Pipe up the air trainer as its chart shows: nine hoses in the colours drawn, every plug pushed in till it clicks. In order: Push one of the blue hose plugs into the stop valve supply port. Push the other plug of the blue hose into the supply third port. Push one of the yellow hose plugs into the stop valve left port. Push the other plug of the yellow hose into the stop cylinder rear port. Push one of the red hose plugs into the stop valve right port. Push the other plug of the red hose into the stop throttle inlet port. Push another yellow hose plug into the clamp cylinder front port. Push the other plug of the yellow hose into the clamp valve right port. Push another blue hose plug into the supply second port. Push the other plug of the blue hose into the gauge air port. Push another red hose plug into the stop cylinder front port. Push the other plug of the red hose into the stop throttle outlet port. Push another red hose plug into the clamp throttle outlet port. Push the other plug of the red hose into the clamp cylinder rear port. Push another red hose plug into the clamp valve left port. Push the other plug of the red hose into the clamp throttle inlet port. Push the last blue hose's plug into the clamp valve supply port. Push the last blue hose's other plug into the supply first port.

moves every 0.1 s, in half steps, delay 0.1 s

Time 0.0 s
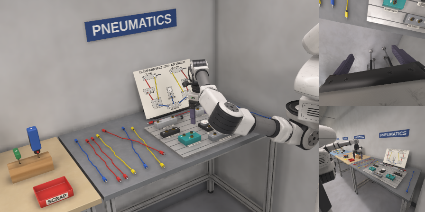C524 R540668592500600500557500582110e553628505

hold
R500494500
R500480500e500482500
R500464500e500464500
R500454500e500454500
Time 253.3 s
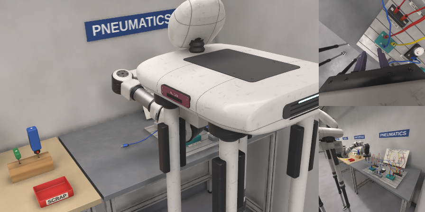C524 R527681626486599501497499600032e449627586

R435456502511434451500
R420468506511430466500
R407478508510426480500
R400490511506422491500
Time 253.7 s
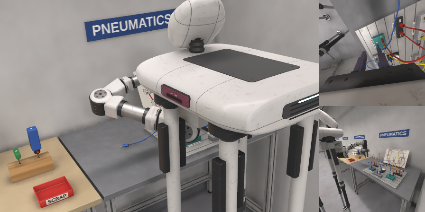C524 R512672626515598510449500586032e436635559

R396498512502418499500
R401510513501414498500
R410520518504412499500e497492441
R424534521511412499500
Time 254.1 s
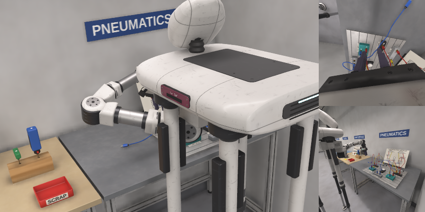C524 R491673628509598520409500540032e434633542

R433542526516414500500
R441550528522414502500
R445554527526414505500
R448556524527414509500e501498513
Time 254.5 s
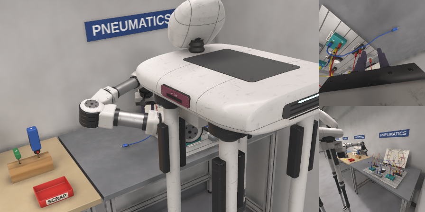C524 R477682634491594533403499477032e435632537

R447554521527416515500e500502537
R443550520524416519500
R442548518521418522500
R444546516518422525500
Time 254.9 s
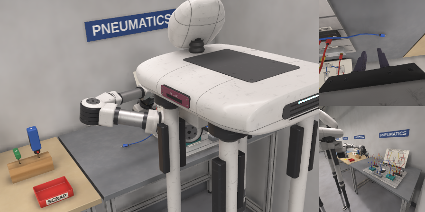C524 R464693638460585534435499424032e435632548

R447546513514430526500
R453546512508442523500
R460544512504456518500
R471540509501472511500
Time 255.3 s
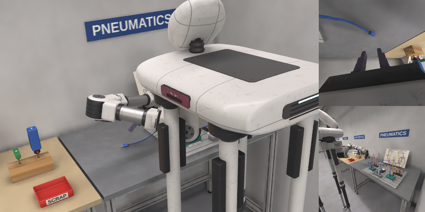C524 R454702640436575518473500404032e436636562

R480532507500486506500
R488522505
R493512502
R498506501
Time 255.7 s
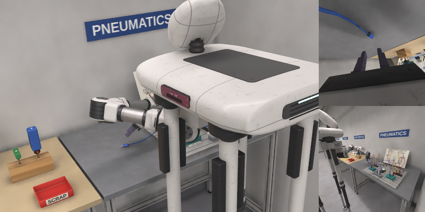C524 R449709642430571509486500401032e437641568

hold
hold
R500500500
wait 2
R494510498500490500500e508490517
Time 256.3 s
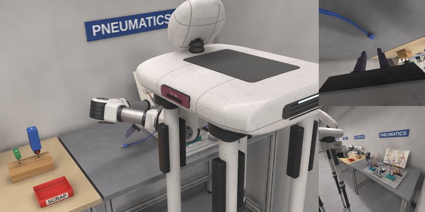C524 R449710642430571509486499401032e437641568

R488522497500478500500e511486528
R480538497500466500500e513508537
R476550498500458500500e514520541
R482552497500464500500e514516539
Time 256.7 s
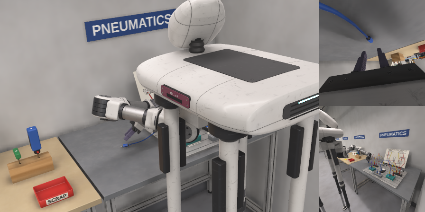C524 R446716641430571496505500400032e439641573

R490544499502478501500e511512528
R496534499500490500500
R498526499
R500516500
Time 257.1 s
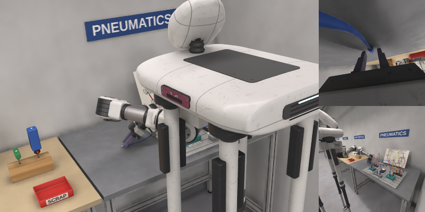C524 R444724641431571486520500402032e442644579

R500510500
hold
hold
R500502500501500498469
R500500500
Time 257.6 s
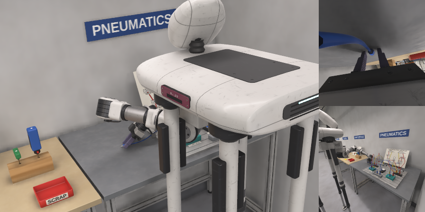C524 R444725641430570486520500402032e442646580

hold
hold
hold
hold
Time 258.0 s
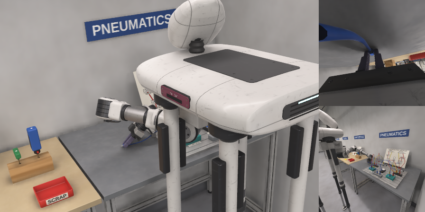C524 R444726641431571486520500402015e442646579

R500494500
R500486500
R500476500
R500474500
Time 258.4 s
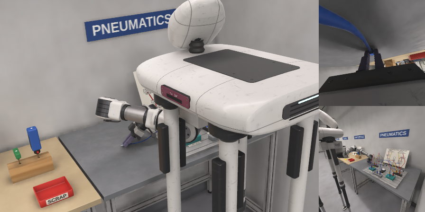C524 R444724641431571486519500402015e441644579

R500482500
hold
hold
hold
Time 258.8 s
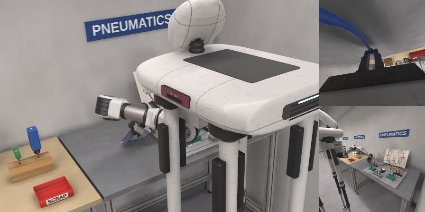C524 R444721641431571486519500402015e441643578

R502492501
R504482501
R508468500
R513454499500502500500e506456500
R523434500500504500500e512432501
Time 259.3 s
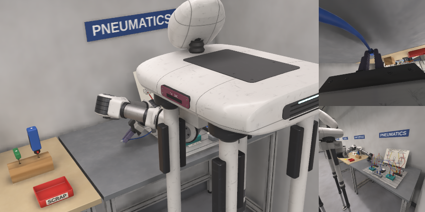C524 R445716641431571486519500402015e442638578

R533418500501506498500e514426495
R544406499501508496500e513438491
R552396499499512496500
R558392499499518496500
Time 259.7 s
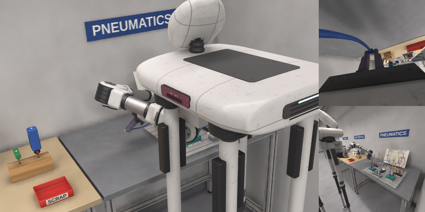C524 R453698641432572491514501401015e445624576

R565392498500524494500
R571394498500536494500e507458473
R575396499498546491500e501468465
R579400500498556491500e500470461
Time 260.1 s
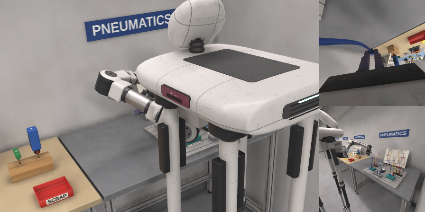C524 R467675641435575506491500400015e446614570

R581402501498566491500e501472459
R582406501496572491500e494486461
R584410502494574490500e489502470
R586420504494578492500
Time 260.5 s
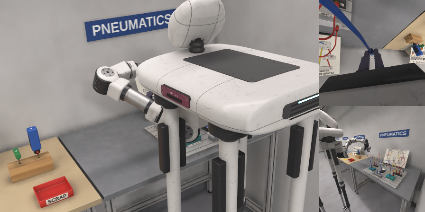C524 R482656641447579529452500412015e446610564

R588432505493580494500
R590442505491584494500
R592452506489586493500
R591460508489588495500e495544548
